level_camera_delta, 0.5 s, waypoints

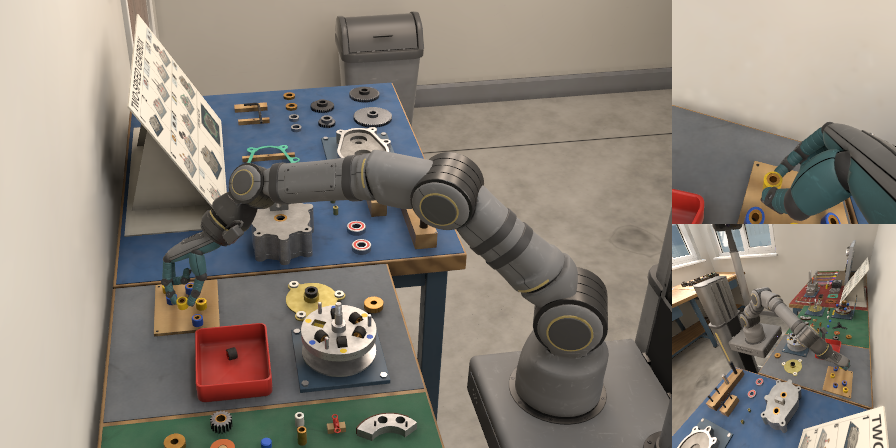R -253 927 1151, -7 91 -41, -98 1 18, 5, tips 13 26 104, 13 52 105, 5 37 57. Base. Camera 979, -1 56 83, 100 1 0

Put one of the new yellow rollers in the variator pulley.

R624471456577512480495t501508498i501493498m500500497 B500500500
